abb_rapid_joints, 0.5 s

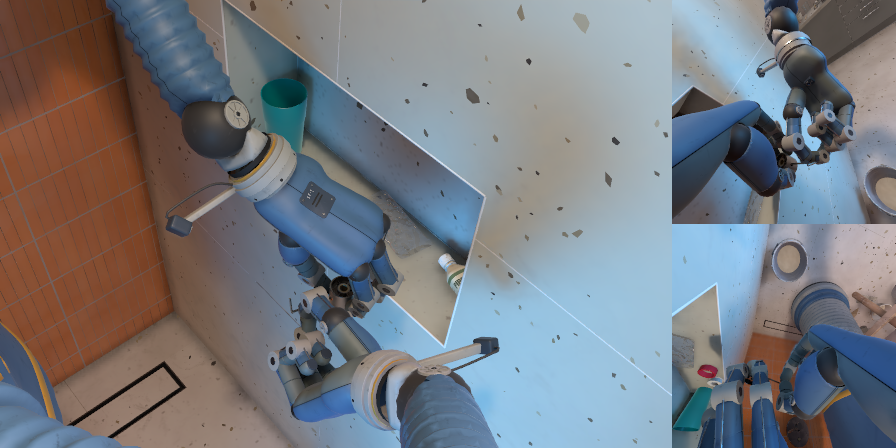R joints 129 63 13 117 -10 -35 87, 491 -241 108, 21 98 -5, -30 1 -95, 0, tips 29 64 177, 35 84 178, 11 72 103, -19 68 92. L joints 121 -9 50 102 48 23 -100, 557 -254 111, 22 0 -98, -39 92 -8, 29, tips 27 -45 197, 42 -98 199, 10 -101 199, -19 -69 90. Torso joints 402. Camera 100 -707 998, 45 47 -76, 75 -66 4
T_ROB_R: MoveAbsJ [129.5,62.7,12.8,117.4,-10.2,-35.3,87.4], vmax, fine, tool0;
T_ROB_R: g_MoveTo 0.0;
T_ROB_R: Set_thumb [28.9,64.3,177.4];
T_ROB_R: Set_index [34.8,83.9,177.7];
T_ROB_R: Set_middle [11.0,71.6,102.8];
T_ROB_R: Set_ring [-18.7,68.2,91.6];
T_ROB_L: MoveAbsJ [120.9,-8.6,50.1,102.1,47.7,22.7,-100.2], vmax, fine, tool0;
T_ROB_L: g_MoveTo 28.9;
T_ROB_L: Set_thumb [27.0,-44.8,197.4];
T_ROB_L: Set_index [41.9,-98.0,199.2];
T_ROB_L: Set_middle [10.2,-101.2,198.9];
T_ROB_L: Set_ring [-19.3,-69.0,89.7];
Set_torso [402.4];

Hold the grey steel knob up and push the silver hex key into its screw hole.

T_ROB_R: MoveAbsJ [129.3,62.5,13.0,117.2,-10.1,-35.3,87.3], vmax, fine, tool0;
T_ROB_R: Set_thumb [31.3,76.4,171.5];
T_ROB_R: Set_index [35.9,75.2,173.7];
T_ROB_R: Set_middle [11.0,72.3,101.4];
T_ROB_R: Set_ring [-18.7,68.8,90.4];
T_ROB_L: MoveAbsJ [123.6,-10.4,47.1,99.7,54.0,14.8,-103.1], vmax, fine, tool0;
T_ROB_L: g_MoveTo 14.4;
T_ROB_L: Set_thumb [29.5,-69.3,190.5];
T_ROB_L: Set_index [39.8,-85.9,195.4];
T_ROB_L: Set_middle [11.3,-91.2,195.9];
T_ROB_L: Set_ring [-19.4,-69.1,89.6];
